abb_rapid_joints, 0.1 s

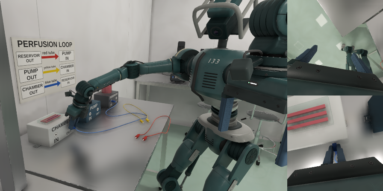R joints 82 17 -98 48 -111 72 -104, 667 -216 54, 28 -25 -93, -64 -77 1, 12. L joints -7 116 13 100 116 -91 15, 379 447 294, 0 0 -100, 0 -100 0, 110. Torso joints 377. Base. Camera 684 646 454, -39 -88 -27, -92 39 5
T_ROB_R: MoveAbsJ [82.3,17.0,-97.5,48.0,-110.8,72.4,-103.7], vmax, fine, tool0;
T_ROB_R: g_MoveTo 12.3;
T_ROB_L: MoveAbsJ [-6.5,115.9,13.2,100.0,116.4,-90.9,14.7], vmax, fine, tool0;
T_ROB_L: g_MoveTo 110.0;
Set_torso [376.8];
Set_base [0.0,0.0,0.0];

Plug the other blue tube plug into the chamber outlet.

T_ROB_R: MoveAbsJ [82.2,16.6,-97.6,45.9,-111.2,71.2,-104.9], vmax, fine, tool0;
T_ROB_R: g_MoveTo 0.3;
T_ROB_L: MoveAbsJ [-6.9,116.1,13.3,99.9,116.6,-90.7,14.7], vmax, fine, tool0;
Set_base [0.2,-0.1,0.0];
